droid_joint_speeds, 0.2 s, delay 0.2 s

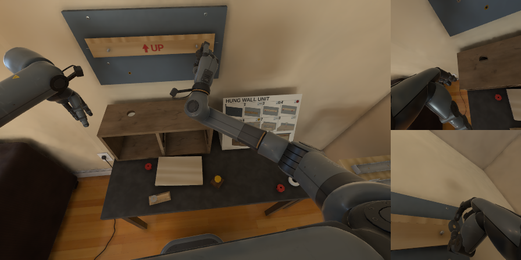R joints 40 30 -50 77 -76 -73 143, 714 -124 513, 100 -4 -1, -1 -50 87, 12, tips 18 26 108, 26 65 109, 6 44 68, -13 41 61. L joints 46 73 -43 104 72 -85 63, 577 322 376, -36 -20 -91, -83 -38 41, 96, tips 17 13 122, 29 -106 123, 6 -107 125, -18 -107 121. Torso joints 702. Base. Head -9 52. Camera 125 -11 810, 61 -9 -78, -15 -99 0

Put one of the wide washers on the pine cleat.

[0.19, -0.14, 0.00, -0.43, -0.01, 0.08, 0.17, 1.00, 0.000, 0.000, 0.000, 0.000, 0.000, 0.000, 0.000, 0.000, 0.000, 0.000, 0.000, 0.000, 0.00, 0.00, 0.00, 0.00, 0.00, 0.00, 0.00, 0.00, 0.000, 0.000, 0.000, 0.000, 0.000, 0.000, 0.000, 0.000, 0.000, 0.000, 0.000, 0.000, 0.000, 0.000, 0.000, 0.00, 0.00, 0.00]
